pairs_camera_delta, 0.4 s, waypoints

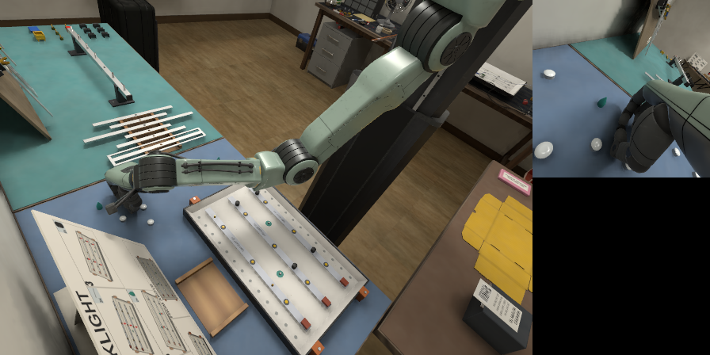R -385 69 758, -27 64 72, -71 -64 30, 1, tips 22 41 128, 25 68 131, 8 52 84, -13 49 75. Base. Camera 1469, 23 -67 -70

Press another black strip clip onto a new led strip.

position x=+28 y=-9 z=-17 grip=-1 thumb thumb_x=+0 thumb_y=+2 thumb_z=+0 index index_x=+0 index_y=-3 index_z=-1 middle middle_x=+0 middle_y=+0 middle_z=-1 ring ring_x=+0 ring_y=+0 ring_z=+0 | base forward=+0 left=+0 turn_left=+0.0
